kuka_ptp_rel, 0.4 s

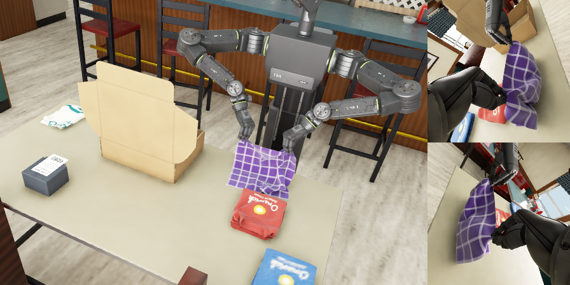R joints 95 51 -119 130 41 -37 43, 422 -86 171, 14 0 -99, 53 85 7, 0, tips 12 37 104, 20 44 106, 3 37 105, -10 38 102, -23 40 92. L joints 97 53 -120 132 40 -38 46, 421 94 177, 14 0 -99, -57 82 -8, 0, tips 13 -30 105, 17 -41 105, 2 -37 105, -11 -38 102, -23 -40 92. Torso joints 788. Base. Camera 1671 240 1031, -77 -28 -58, -40 91 9

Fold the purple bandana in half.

R: PTP_REL {A1 -3.92, A2 0.66, A3 0.41, A4 1.22, A5 -5.35, A6 -1.24, A7 2.23}
R: GRIP(0.1)
L: PTP_REL {A1 -3.10, A2 0.43, A3 -0.62, A4 1.23, A5 -5.74, A6 -0.89, A7 2.95}
SET_torso({t1 0.9})
